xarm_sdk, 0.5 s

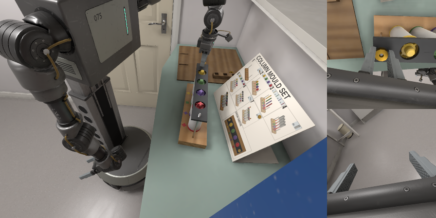R 16 -327 587, -71 -60 -37, -47 79 -39, 110. L 437 260 1057, 0 0 -100, 3 -100 0, 24. Base. Camera 541 -473 1487, -26 62 -74, 91 42 2
right.set_servo_cartesian([15.6, -326.6, 587.0, -133.4, -57.9, 168.9])
right.set_gripper_position(850)
left.set_servo_cartesian([437.3, 260.1, 1056.8, 180.0, -0.2, 1.7])
left.set_gripper_position(187)
base.move(0.0, 0.0, 0.0)

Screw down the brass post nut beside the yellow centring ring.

right.set_servo_cartesian([15.4, -326.6, 587.1, -133.5, -57.9, 168.9])
left.set_servo_cartesian([436.9, 260.3, 1056.0, 179.9, -0.2, -65.4])
left.set_gripper_position(158)
base.move(-0.2, 0.0, 0.0)
